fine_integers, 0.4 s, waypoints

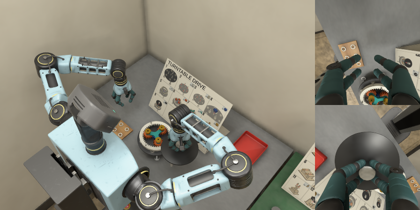R 368 -92 184, 0 -1 -100, -74 67 -1, 7, tips 20 -11 130, 19 12 130, -19 12 130, -19 -13 130. L 393 298 151, 0 0 -100, 97 -26 0, 29, tips 18 22 131, 19 -23 131, -19 -22 131, -19 22 131. Base. Camera -137 -506 1310, 42 45 -79, 69 -72 -4
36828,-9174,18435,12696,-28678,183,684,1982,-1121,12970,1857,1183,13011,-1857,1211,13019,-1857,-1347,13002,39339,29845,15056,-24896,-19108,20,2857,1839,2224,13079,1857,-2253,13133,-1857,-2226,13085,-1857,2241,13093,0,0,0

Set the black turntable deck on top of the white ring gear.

37525,2124,18938,11137,-29331,2,0,1828,593,12091,1857,-1702,11314,-1857,-1603,11376,-1857,1471,11368,39330,29877,15029,-24906,-19116,43,2860,1835,2230,13075,1857,-2263,13128,-1857,-2153,13074,-1857,2167,13062,-3,6,1
